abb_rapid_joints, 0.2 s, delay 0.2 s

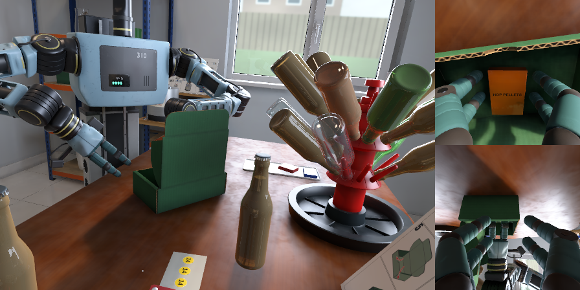R joints 49 75 -63 120 -66 57 28, 389 -150 861, -1 71 -70, -100 -2 0, 46, tips 19 -31 131, 19 31 131, -19 31 131, -19 -31 131. L joints 64 20 -82 97 -114 92 158, 419 18 773, 0 0 -100, 12 99 0, 70, tips 18 43 131, 19 -43 131, -19 -43 131, -19 43 131. Torso joints 621. Base. Camera 1085 -387 1136, -74 61 -29, 61 79 7
T_ROB_R: MoveAbsJ [49.4,74.6,-63.2,119.8,-66.1,56.6,28.1], vmax, fine, tool0;
T_ROB_R: g_MoveTo 46.5;
T_ROB_R: Set_thumb [18.5,-31.3,131.1];
T_ROB_R: Set_index [18.6,31.4,131.0];
T_ROB_R: Set_middle [-18.6,31.1,130.9];
T_ROB_R: Set_ring [-18.6,-31.3,131.3];
T_ROB_L: MoveAbsJ [64.2,20.4,-81.8,97.3,-114.3,91.7,157.9], vmax, fine, tool0;
T_ROB_L: g_MoveTo 70.0;
T_ROB_L: Set_thumb [18.4,43.1,130.9];
T_ROB_L: Set_index [18.6,-43.1,131.1];
T_ROB_L: Set_middle [-18.6,-43.0,131.0];
T_ROB_L: Set_ring [-18.6,42.9,131.2];
Set_torso [621.0];
Set_base [0.0,0.0,0.0];

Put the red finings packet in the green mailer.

T_ROB_R: MoveAbsJ [49.5,74.6,-63.2,119.8,-66.2,56.6,28.3], vmax, fine, tool0;
T_ROB_R: g_MoveTo 47.3;
T_ROB_R: Set_thumb [18.5,-31.5,131.1];
T_ROB_R: Set_index [18.6,32.0,131.0];
T_ROB_R: Set_middle [-18.6,31.9,130.9];
T_ROB_R: Set_ring [-18.6,-32.2,131.3];
T_ROB_L: MoveAbsJ [68.8,28.2,-74.7,113.4,-105.7,101.6,164.0], vmax, fine, tool0;
T_ROB_L: g_MoveTo 69.7;
T_ROB_L: Set_thumb [18.4,43.0,130.9];
T_ROB_L: Set_index [18.6,-42.9,131.2];
T_ROB_L: Set_middle [-18.6,-43.3,131.0];
T_ROB_L: Set_ring [-18.6,43.8,131.1];
